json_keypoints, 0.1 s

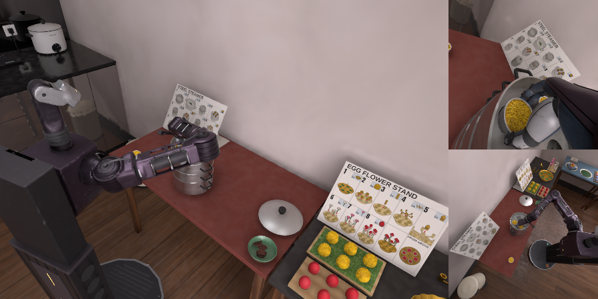R 516 -148 228, 1 0 -100, 95 32 1, 48, tips 13 6 105, 20 67 105, 6 66 105, -8 35 47, -18 35 43. Base. Camera -407 -723 1044, 74 28 -61, 39 -92 4
{"arm": {"points": [514.8, -147.8, 347.7, 483.6, -159.1, 227.5, 547.9, -137.4, 228.0], "thumb": [12.7, 5.9, 104.6], "index": [19.7, 66.6, 105.3], "middle": [5.5, 66.0, 104.9], "ring": [-8.1, 35.0, 46.9], "little": [-18.5, 35.2, 42.5]}, "base": [0.0, 0.0, 0.000]}

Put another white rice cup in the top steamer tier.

{"arm": {"points": [515.2, -147.5, 350.7, 490.4, -156.6, 230.5, 541.8, -139.3, 230.9], "thumb": [12.7, 7.4, 104.6], "index": [19.7, 66.1, 105.3], "middle": [5.5, 65.5, 104.9], "ring": [-8.1, 35.1, 46.9], "little": [-18.2, 35.2, 42.4]}, "base": [-0.1, 0.2, 0.000]}
